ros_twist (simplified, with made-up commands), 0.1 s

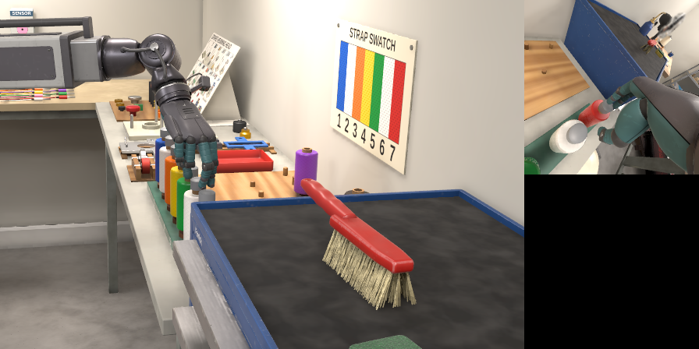R 580 -279 187, 0 -1 -100, 34 -94 1, 48, tips 15 16 122, 24 78 123, 6 79 123, -9 31 77, -18 32 69. Base. Camera 332 -1589 589, 26 92 -28, 96 -26 4

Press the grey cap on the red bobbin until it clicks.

twist: {linear: {x: 0.000, y: 0.002, z: -0.042}, angular: {x: 0.00, y: 0.00, z: 0.00}}
gripper: {position: 0.048}
thumb: {thumb_x: 0.000, thumb_y: 0.000, thumb_z: 0.000}
index: {index_x: 0.000, index_y: 0.000, index_z: 0.000}
middle: {middle_x: 0.000, middle_y: 0.000, middle_z: 0.000}
ring: {ring_x: 0.000, ring_y: 0.000, ring_z: 0.000}
little: {little_x: -0.002, little_y: 0.007, little_z: 0.012}
cmd_vel: {linear: {x: 0.000, y: 0.000}, angular: {z: 0.00}}
